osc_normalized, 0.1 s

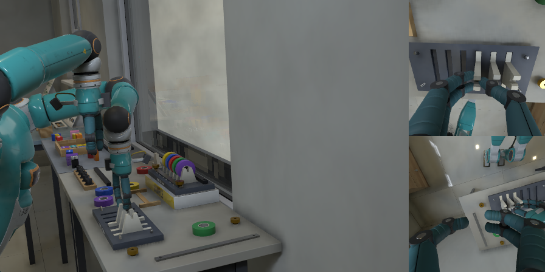R 357 -256 263, 0 0 -100, 0 100 0, 25, tips 0 -22 130, 12 20 130, -12 20 130. L 407 -54 73, 0 4 -100, 22 -98 -4, 6, tips 0 12 144, 12 -11 146, -12 -11 146. Base. Camera 450 -1346 487, 14 97 -18, 99 -15 -6

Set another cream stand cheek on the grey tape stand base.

[0.000, 0.000, 0.000, 0.000, 0.000, 0.000, 0.61, 0.000, 0.000, 0.000, 0.000, 0.000, 0.000, 0.000, 0.000, 0.000, 0.000, 0.001, -0.014, 0.000, 0.000, 0.000, 1.00, 0.000, 0.000, 0.000, 0.000, 0.000, 0.000, 0.000, 0.000, 0.000, 0.000, 0.000, 0.000]
